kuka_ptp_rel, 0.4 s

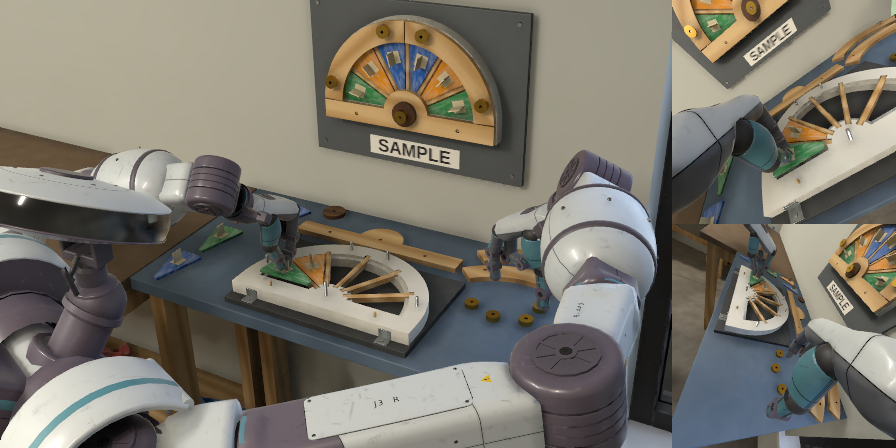R joints 137 36 -95 77 126 -68 -51, 846 -89 950, 0 1 -100, 5 100 1, 60, tips 21 3 154, 21 113 155, 9 54 93. L joints 102 69 -55 137 49 -97 77, 636 300 909, 10 4 -99, -94 -33 -11, 0, tips 21 -50 153, 25 -66 155, 9 -56 78. Torso joints 267. Camera -110 -924 1755, 51 72 -48, 80 -60 -5

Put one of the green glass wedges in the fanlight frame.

L: PTP_REL {A1 -0.50, A2 0.34, A3 -0.04, A4 0.96, A5 -1.21, A6 0.46, A7 0.92}
L: SET_thumb({thumb_x 1.7, thumb_y -0.9, thumb_z -0.3})
